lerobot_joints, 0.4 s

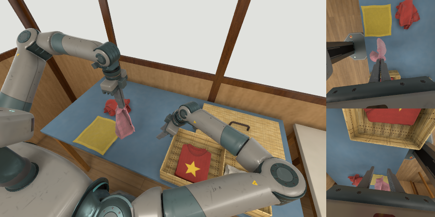R joints 104 61 -102 125 -70 60 -31, 484 -188 989, 0 49 -87, -100 0 0, 48. L joints 120 19 -90 110 120 -89 5, 460 10 1148, 0 0 -100, 100 8 0, 4. Torso joints 670. Base. Camera 63 -366 1658, 64 26 -72, 38 -93 1
{"right_j1.pos": 103.8, "right_j2.pos": 61.1, "right_j3.pos": -101.9, "right_j4.pos": 125.5, "right_j5.pos": -70.4, "right_j6.pos": 60.5, "right_j7.pos": -30.6, "right_grip.pos": 37, "left_j1.pos": 120.3, "left_j2.pos": 19.1, "left_j3.pos": -90.2, "left_j4.pos": 109.7, "left_j5.pos": 120.0, "left_j6.pos": -89.3, "left_j7.pos": 4.7, "left_grip.pos": 3, "t1.pos": 670.4, "forward.pos": 0.0, "left.pos": 0.0, "turn_left.pos": 0.0}

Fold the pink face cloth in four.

{"right_j1.pos": 100.8, "right_j2.pos": 61.0, "right_j3.pos": -100.4, "right_j4.pos": 125.4, "right_j5.pos": -68.9, "right_j6.pos": 55.2, "right_j7.pos": -32.2, "right_grip.pos": 39, "left_j1.pos": 122.5, "left_j2.pos": 20.7, "left_j3.pos": -93.5, "left_j4.pos": 109.4, "left_j5.pos": 121.2, "left_j6.pos": -87.8, "left_j7.pos": 21.8, "left_grip.pos": 0, "t1.pos": 670.4, "forward.pos": 0.0, "left.pos": 0.0, "turn_left.pos": 0.0}
